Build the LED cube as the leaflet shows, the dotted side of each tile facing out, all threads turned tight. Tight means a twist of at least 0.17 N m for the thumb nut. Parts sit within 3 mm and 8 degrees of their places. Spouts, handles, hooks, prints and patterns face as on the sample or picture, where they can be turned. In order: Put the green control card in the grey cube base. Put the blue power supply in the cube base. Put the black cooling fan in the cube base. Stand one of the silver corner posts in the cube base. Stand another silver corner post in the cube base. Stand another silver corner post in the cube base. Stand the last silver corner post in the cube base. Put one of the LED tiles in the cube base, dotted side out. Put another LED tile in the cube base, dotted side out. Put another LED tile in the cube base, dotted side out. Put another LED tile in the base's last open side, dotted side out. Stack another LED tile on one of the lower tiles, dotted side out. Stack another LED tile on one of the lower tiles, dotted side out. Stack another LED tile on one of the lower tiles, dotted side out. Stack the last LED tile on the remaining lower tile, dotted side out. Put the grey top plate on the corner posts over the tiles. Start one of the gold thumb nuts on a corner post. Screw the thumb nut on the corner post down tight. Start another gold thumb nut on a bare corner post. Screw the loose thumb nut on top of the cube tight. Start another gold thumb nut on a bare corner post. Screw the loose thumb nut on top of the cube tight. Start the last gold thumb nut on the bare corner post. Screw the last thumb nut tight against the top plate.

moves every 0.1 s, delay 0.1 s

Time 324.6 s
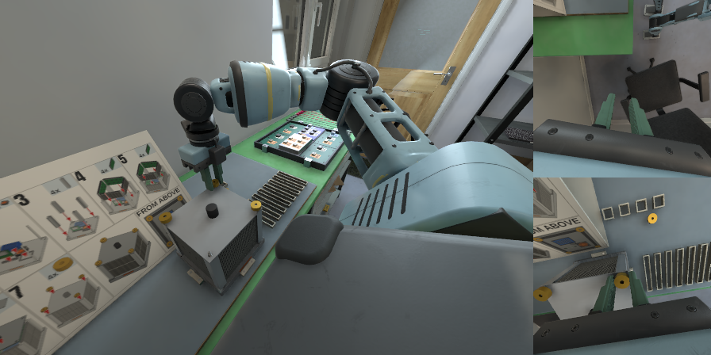C538 R466578344500600501572500570024e542521354 L402552184501600500565499424026e414532117 E445538

R500500502500562500500
R500500502500562500500e500495498
R500500502500562500500
R500500502500562500500
R500500502500562500500e499494498
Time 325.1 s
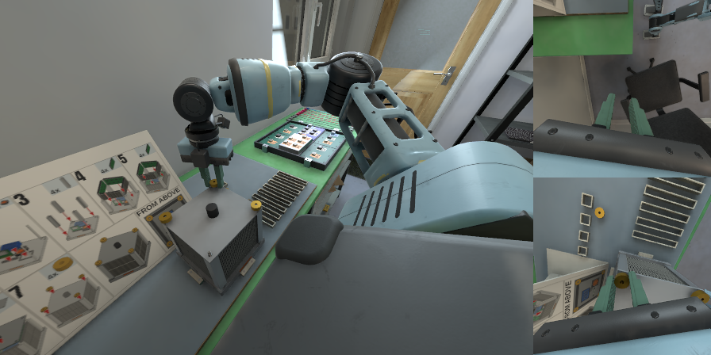C538 R466577344500600501594501466024e542517353 L402551184501600500565499424026e414532117 E445538

R501500501500562500500
R501500501500562500500
R501500501500562500500e500494498
R501500501500562500500
R501500501499562500500
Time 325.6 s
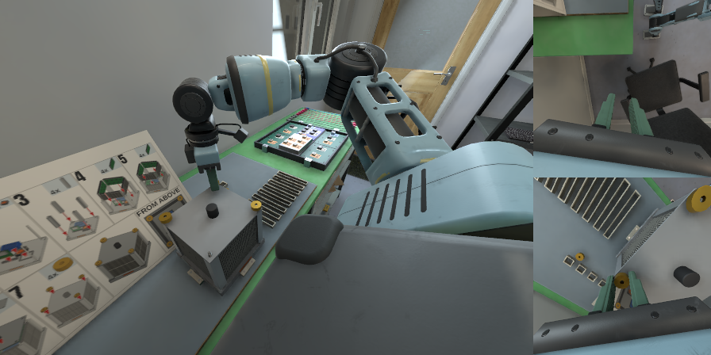C538 R466578344500600501510501401024e542514352 L402552184501600500565499424026e414532117 E445538

R501500501499562500500
R501500501500562500500e499493497
R501500500500562500500
R500500500499562500500
R500500500499561500500
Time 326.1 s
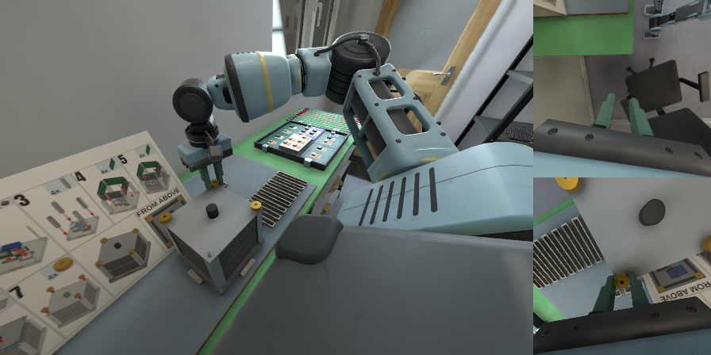C538 R466578344500600501415501448024e541509350 L402552184501600500565499424026e414532116 E445538

R500500500500561500500e499491495
R500500500500561500500
R500500500500561500500
R500500500500560500500
R499500500500559500500
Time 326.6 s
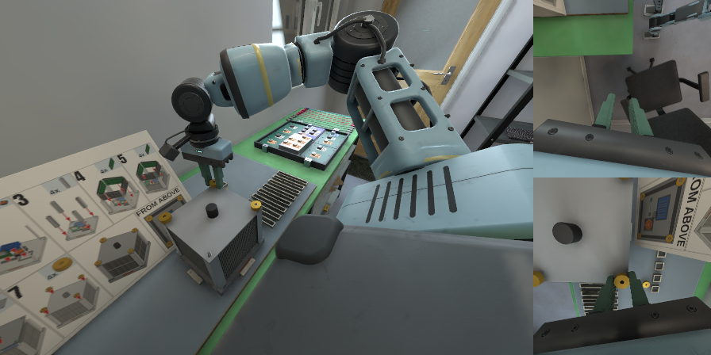C538 R467578344500600501416500555024e540503346 L402551184501600500565499424026e414532117 E445538

R499500500500552500500e498491495
R499500500500541500500
R499500500500524500500
hold
hold
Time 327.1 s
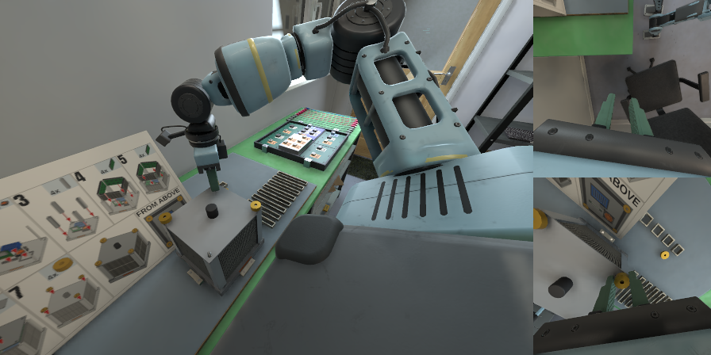C538 R467578344500600501473499596024e539500345 L402552184501600500565499424026e414532117 E445538

hold
R499500500500499500510
hold
hold
R500500500500500500500
